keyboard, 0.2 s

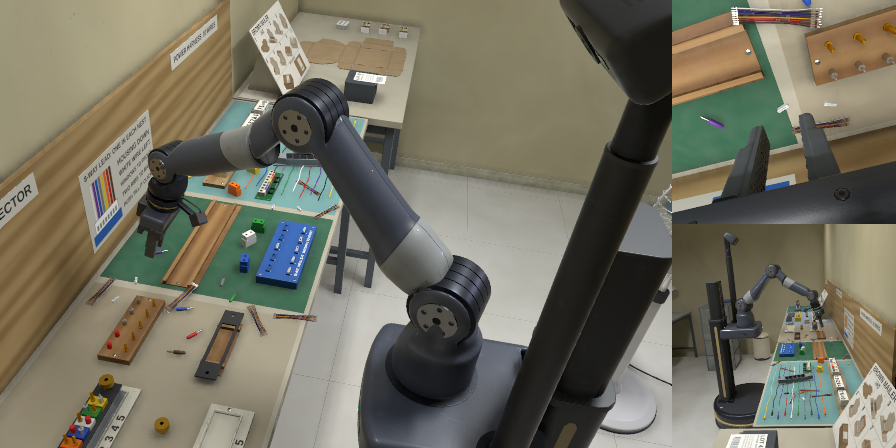R -320 799 980, -26 96 6, -17 1 -99, 28. Base. Camera 922, 4 59 81, 100 -8 0

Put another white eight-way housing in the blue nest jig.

> a36 f21 s24 e1
